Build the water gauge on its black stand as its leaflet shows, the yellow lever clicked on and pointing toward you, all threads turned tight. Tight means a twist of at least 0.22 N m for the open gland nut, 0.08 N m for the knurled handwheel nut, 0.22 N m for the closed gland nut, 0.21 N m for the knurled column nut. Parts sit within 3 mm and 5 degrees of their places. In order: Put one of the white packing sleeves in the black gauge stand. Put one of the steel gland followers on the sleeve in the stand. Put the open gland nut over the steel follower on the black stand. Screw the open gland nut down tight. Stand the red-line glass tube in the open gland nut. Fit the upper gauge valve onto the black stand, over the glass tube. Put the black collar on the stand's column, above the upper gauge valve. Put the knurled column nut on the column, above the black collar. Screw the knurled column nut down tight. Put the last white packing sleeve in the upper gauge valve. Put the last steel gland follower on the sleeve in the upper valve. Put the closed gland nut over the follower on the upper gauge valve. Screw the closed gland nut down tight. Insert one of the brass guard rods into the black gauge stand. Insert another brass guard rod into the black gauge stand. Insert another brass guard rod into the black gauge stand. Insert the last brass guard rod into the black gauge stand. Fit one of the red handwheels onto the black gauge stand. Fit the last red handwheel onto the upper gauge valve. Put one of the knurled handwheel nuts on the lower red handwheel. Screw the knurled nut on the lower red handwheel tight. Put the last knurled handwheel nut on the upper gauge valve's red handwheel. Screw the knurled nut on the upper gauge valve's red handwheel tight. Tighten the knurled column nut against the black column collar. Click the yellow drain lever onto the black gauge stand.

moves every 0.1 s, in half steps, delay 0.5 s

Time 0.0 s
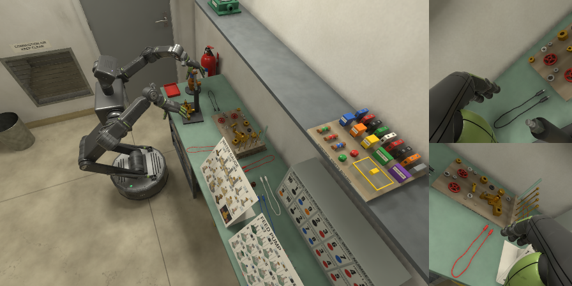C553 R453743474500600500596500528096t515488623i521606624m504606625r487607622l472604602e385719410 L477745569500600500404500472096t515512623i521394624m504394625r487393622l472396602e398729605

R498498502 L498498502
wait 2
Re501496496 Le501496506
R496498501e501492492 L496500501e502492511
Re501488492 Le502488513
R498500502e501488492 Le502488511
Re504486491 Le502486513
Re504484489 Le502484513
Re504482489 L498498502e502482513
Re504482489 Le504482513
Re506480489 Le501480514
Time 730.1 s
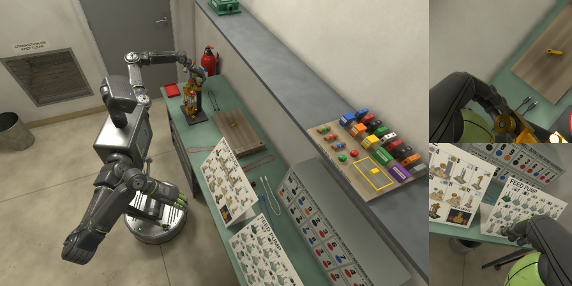C553 R466731341500600500600500495096t515488623i521606624m504606625r487607622l472604602e397716290 L484755565500600500400500493019t516472624i524439625m505437625r490459557l478459552e386709552

Lt497474491
hold
hold
L501498498500508500500
L501498498500516500500t496474491
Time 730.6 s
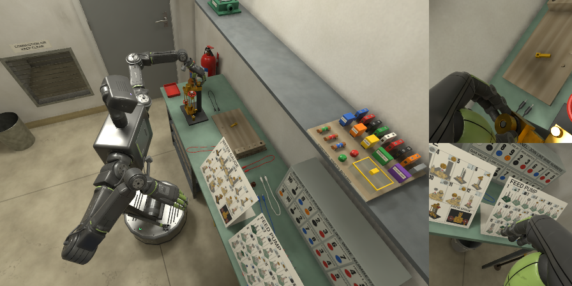C553 R466731341500600500600500495096t515488623i521606624m504606625r487607622l472604602e397716290 L484755565500600500400500505019t518472624i523438625m505438625r490457556l478458551e387711553

L501498498500518500500
L501498498500520500500t495475491
L501498498500520500500
L501498498500518500500t493475491
L501498498500512500500
Lt491475491m501509496
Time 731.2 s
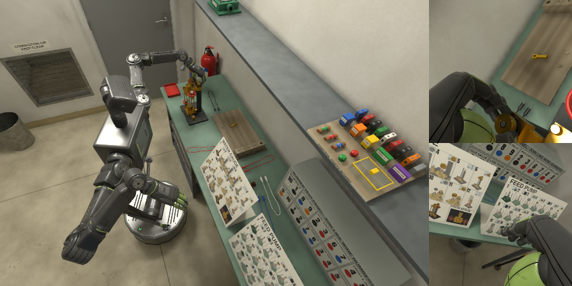C553 R466731341500600500600500495096t515488623i521606624m504606625r487607622l472604602e397716290 L484755565500600500401500512019t518472624i523438625m505438625r490457556l478458551e388712553

hold
Lt490475491
hold
Lt489475491
L502500496
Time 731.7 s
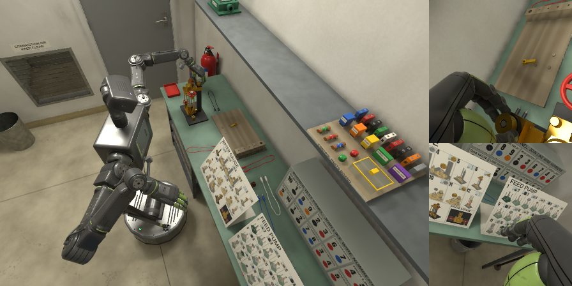C553 R466731341500600499600500495096t515488623i521606624m504606625r487607622l472604602e397716290 L484755565501600500403501525019t520472624i523437625m505438625r490457556l478458551e390714554

L500500496499502502500t488475490
hold
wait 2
L502498496500510500500
L502498496500518500500
L502498496500522500500
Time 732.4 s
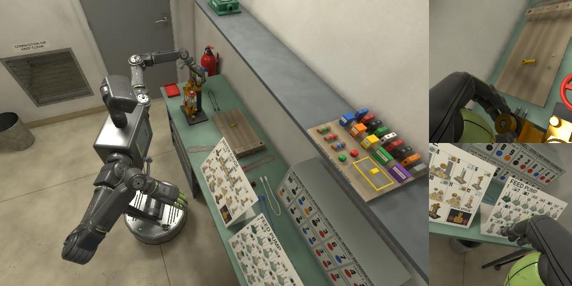C553 R466731341500600499600500495096t515488623i521606624m504606625r487607622l472604602e397716290 L484755565500600500403500525019t517472624i523438625m506438625r490457556l478458551e390714554

L502498496500522500500
L501498498500520500500
L502498501500518500500i499510497
L504498502500512500500
hold
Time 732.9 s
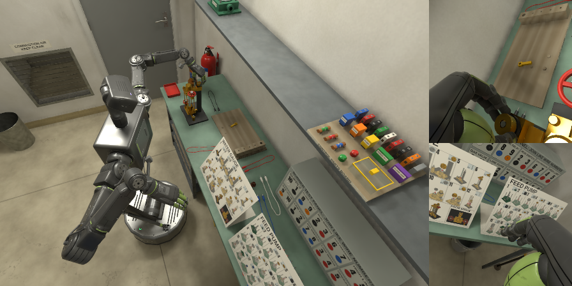C553 R466731341500600499600500495096t515488623i521606624m504606625r487607622l472604602e397716290 L484755565500600500406500534020t516473624i523438625m506438625r490457556l478458551e391715555

hold
hold
Lt495487497i499504499m500506498
Lt500501500i499500500m500501500
Lt500502500i500498500m500498500
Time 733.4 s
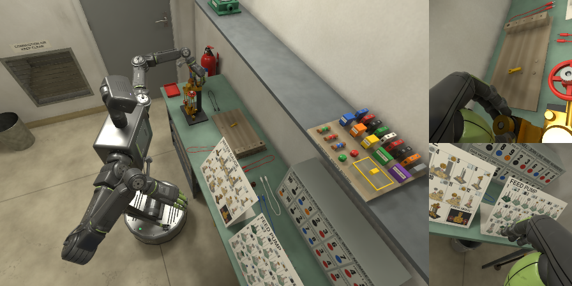C553 R466731341500600500600500495096t515488623i521606624m504606625r487607622l472604602e397716290 L484755564500600500411500545018t515472624i524440625m506437625r490457556l478458551e394716555

Lt499504500i500496500m500495500
Lt498506500i501489500m500491500r500501502l500501501
Lt498506500i500489500r500503503l501503503
Lt499503500i500493500m500496500r500501505l501502505
Lt500499500r500501503
Lt500498500r500499505l500500503
Lr500501505l500499503
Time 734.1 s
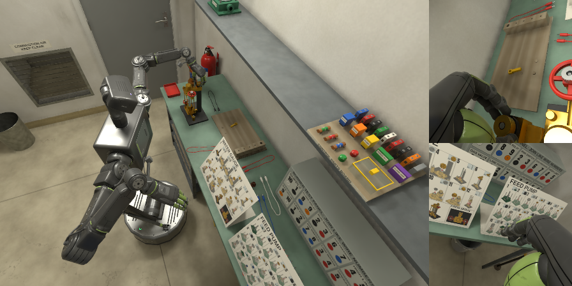C553 R466731341500600500600500495096t515488623i521606624m504606625r487607622l472604602e397716290 L484755565500600500411500545028t516477625i524435625m506432625r490457556l478459551e394716555

Lr500501505l500500503
hold
hold
L498498499500476500500l501500501
L497498501502450501500
